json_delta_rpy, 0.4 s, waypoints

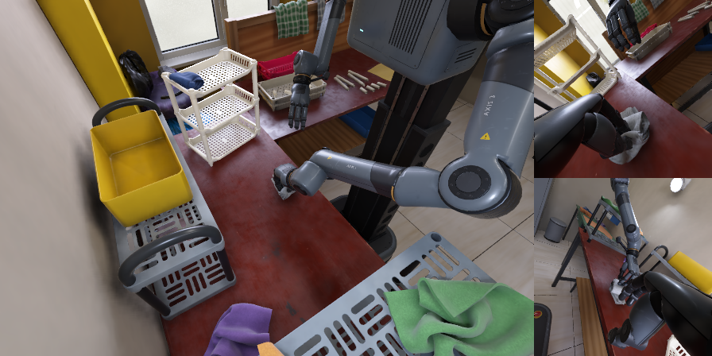R 186 -223 132, 16 20 -97, 63 74 25, 52, tips 17 13 124, 27 81 125, 6 81 125, -16 81 121. L 353 -39 46, -1 -14 -99, 3 99 -14, 2, tips 16 -34 124, 24 -52 125, 6 -53 125, -13 -48 121. Base. Camera 666 444 743, -29 -59 -75, -88 47 -3

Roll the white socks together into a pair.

{"right": {"position": {"x": 0.3, "y": -0.4, "z": -0.2}, "thumb": {"thumb_x": -0.3, "thumb_y": -0.4, "thumb_z": 0.2}, "index": {"index_x": -0.2, "index_y": 0.2, "index_z": 0.0}, "middle": {"middle_x": 0.0, "middle_y": 0.0, "middle_z": -0.7}, "ring": {"ring_x": -0.3, "ring_y": 0.0, "ring_z": 0.3}}, "left": {"position": {"x": 2.2, "y": 8.1, "z": -14.4}, "rotation": {"roll": -5.4, "pitch": -0.1, "yaw": 1.0}, "grip": 0.00, "thumb": {"thumb_x": 1.7, "thumb_y": -14.2, "thumb_z": -4.1}, "index": {"index_x": -0.9, "index_y": 9.1, "index_z": -3.5}, "middle": {"middle_x": 0.0, "middle_y": 4.1, "middle_z": -1.7}, "ring": {"ring_x": -0.5, "ring_y": -0.2, "ring_z": -0.1}}, "base": {"forward": 0.0, "left": 0.1, "turn_left": 0.0}}
